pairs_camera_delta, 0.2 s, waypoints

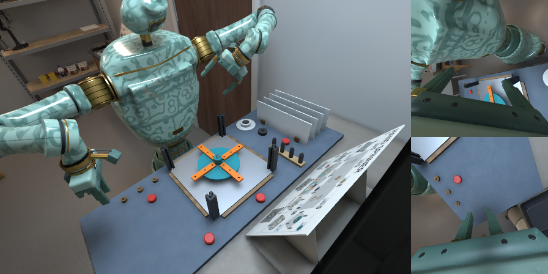R -276 157 574, 14 75 65, 31 59 -75, 30. L 39 -215 832, -66 56 50, 75 49 44, 110. Base. Camera 1452, -13 -75 -65

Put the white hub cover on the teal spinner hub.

R: position x=+0 y=+0 z=+1 rotation rx=+0.0 ry=-0.2 rz=-0.1 | L: position x=+30 y=+3 z=+23 rotation rx=+2.3 ry=+13.7 rz=-6.0 | base forward=+0 left=+0 turn_left=+0.0
